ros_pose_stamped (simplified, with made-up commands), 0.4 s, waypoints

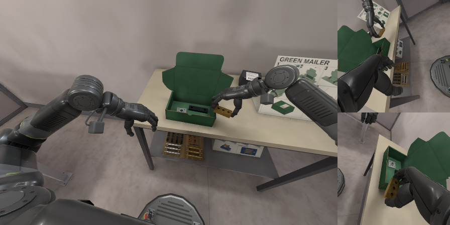R 500 -135 1000, -1 1 -100, 34 94 0, 67, tips 16 8 125, 21 89 126, 3 90 126, -13 83 122, -28 86 110. L 317 177 1006, -1 -1 -100, -52 86 0, 69, tips 15 -5 124, 21 -88 125, 4 -89 126, -12 -89 122, -27 -91 109. Base. Head 13 45. Camera 91 19 1384, 66 16 -73, 23 -97 -1
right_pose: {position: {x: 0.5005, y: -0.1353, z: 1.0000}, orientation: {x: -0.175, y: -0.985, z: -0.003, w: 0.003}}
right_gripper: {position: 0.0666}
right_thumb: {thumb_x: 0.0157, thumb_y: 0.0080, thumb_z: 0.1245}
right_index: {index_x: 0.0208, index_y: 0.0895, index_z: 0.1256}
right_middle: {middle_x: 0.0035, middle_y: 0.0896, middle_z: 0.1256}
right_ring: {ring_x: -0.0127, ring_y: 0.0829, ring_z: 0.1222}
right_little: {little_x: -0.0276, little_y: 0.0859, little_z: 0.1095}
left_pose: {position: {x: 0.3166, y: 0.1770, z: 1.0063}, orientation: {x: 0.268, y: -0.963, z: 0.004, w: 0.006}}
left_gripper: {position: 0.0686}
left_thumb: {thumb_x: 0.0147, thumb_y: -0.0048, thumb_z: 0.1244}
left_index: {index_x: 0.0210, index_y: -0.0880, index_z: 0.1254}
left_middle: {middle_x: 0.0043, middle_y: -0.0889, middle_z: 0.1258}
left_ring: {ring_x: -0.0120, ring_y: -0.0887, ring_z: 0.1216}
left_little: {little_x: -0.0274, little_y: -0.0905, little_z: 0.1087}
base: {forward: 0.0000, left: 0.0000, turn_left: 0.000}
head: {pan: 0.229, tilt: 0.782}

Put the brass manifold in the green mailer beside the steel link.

right_pose: {position: {x: 0.5307, y: -0.0529, z: 0.9880}, orientation: {x: -0.033, y: -0.999, z: -0.004, w: -0.001}}
right_gripper: {position: 0.0519}
right_thumb: {thumb_x: 0.0159, thumb_y: 0.0299, thumb_z: 0.1216}
right_index: {index_x: 0.0203, index_y: 0.0762, index_z: 0.1256}
right_middle: {middle_x: 0.0039, middle_y: 0.0823, middle_z: 0.1244}
right_ring: {ring_x: -0.0126, ring_y: 0.0833, ring_z: 0.1222}
right_little: {little_x: -0.0271, little_y: 0.0860, little_z: 0.1095}
left_pose: {position: {x: 0.3166, y: 0.1777, z: 1.0061}, orientation: {x: 0.268, y: -0.963, z: 0.004, w: 0.005}}
left_gripper: {position: 0.0685}
left_thumb: {thumb_x: 0.0148, thumb_y: -0.0042, thumb_z: 0.1244}
left_index: {index_x: 0.0210, index_y: -0.0878, index_z: 0.1254}
left_middle: {middle_x: 0.0043, middle_y: -0.0887, middle_z: 0.1258}
left_ring: {ring_x: -0.0120, ring_y: -0.0891, ring_z: 0.1216}
left_little: {little_x: -0.0275, little_y: -0.0901, little_z: 0.1092}
base: {forward: 0.0000, left: 0.0001, turn_left: 0.000}
